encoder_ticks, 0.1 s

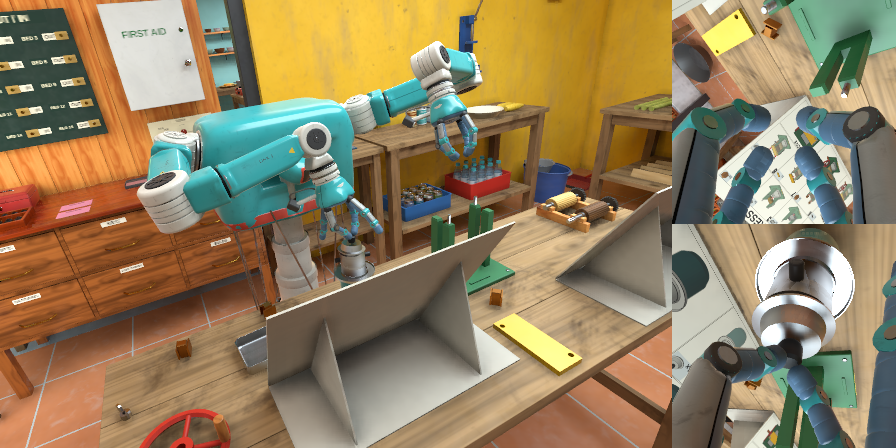R joints 84 29 -60 105 73 -91 -28, 438 0 978, 26 18 -95, -47 88 4, 6, tips 0 -7 121, 83 0 119, 0 12 122, -75 0 122. L joints 91 78 -60 119 -93 87 -103, 473 280 1101, 47 0 -88, -85 -25 -46, 27, tips 0 20 123, 21 0 123, 0 -20 123, -20 0 123. Torso joints 406. Base. Camera 1095 -339 1358, -82 38 -43, 47 88 -11
2999,2381,1364,3245,2880,1009,1727,6,0,-7,121,83,0,119,0,12,122,-75,0,122,3083,2940,1363,3403,994,3040,875,27,0,20,123,21,0,123,0,-20,123,-20,0,123,406,0,0,2048

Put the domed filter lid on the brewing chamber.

2998,2381,1363,3244,2879,1010,1726,0,0,-6,121,86,0,117,0,2,117,-78,0,121,3083,2939,1363,3403,994,3040,875,27,0,20,123,21,0,123,0,-20,123,-19,0,123,406,0,0,2048
